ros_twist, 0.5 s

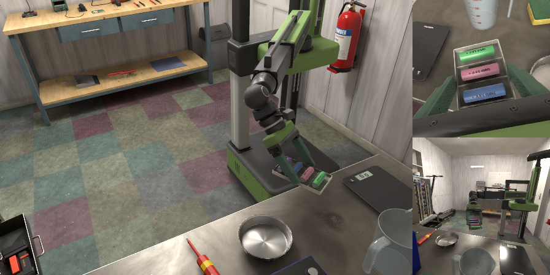R 709 -473 871, 62 26 -74, 44 -90 5, 89. Camera 1243 -987 1502, -76 31 -58, 42 91 -6

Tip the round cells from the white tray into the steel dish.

twist: {linear: {x: 0.020, y: -0.227, z: -0.042}, angular: {x: -0.54, y: 0.07, z: 0.43}}
gripper: {position: 0.084}
